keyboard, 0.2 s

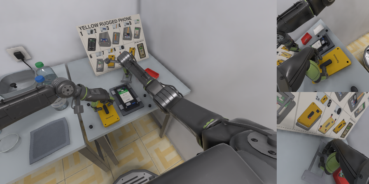R -68 541 621, 2 100 0, 8 -1 100, 3, tips 18 33 107, 19 58 108, 7 44 67, -9 40 59, -21 40 54. L -166 509 336, 1 100 0, -86 1 -51, 15, tips 18 -26 106, 17 -68 107, 6 -44 74, -10 -40 66, -21 -39 60. Base. Head -23 49. Camera 536, 0 76 66, 100 0 0

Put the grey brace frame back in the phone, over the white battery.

R> r3 x3 middle 0 0 -2 ring 0 1 0 little 0 0 -1
